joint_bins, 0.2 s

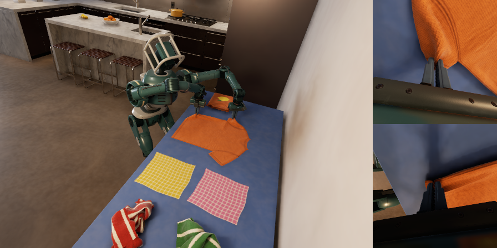R joints 121 -18 -104 93 -58 64 -18, 259 176 871, -3 6 -100, 89 46 0, 3. L joints 120 59 -121 94 -77 86 1, 470 359 882, -2 5 -100, -50 -87 -3, 6. Torso joints 265. Base. Camera 1235 -882 1761, -58 57 -57, 65 75 10

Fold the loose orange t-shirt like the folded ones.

127 141 133 136 130 126 125 4 132 116 132 122 131 139 134 1 128 128 128 128
